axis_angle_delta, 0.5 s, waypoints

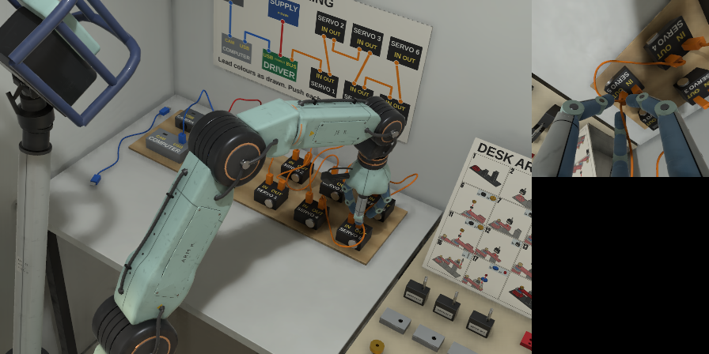R 504 -174 96, 4 3 -100, 96 27 5, 21, tips 0 -19 147, 16 9 146, -17 9 146. Base. Camera -607 -607 1152, 66 40 -64, 56 -83 5

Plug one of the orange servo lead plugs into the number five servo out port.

position: 0.7 -0.1 -0.1; rotation: -0.07 0.04 -1.00 6.9; gripper: 2.3; thumb: 0.0 0.0 0.0; index: 0.1 0.2 0.1; middle: 0.0 0.0 0.0
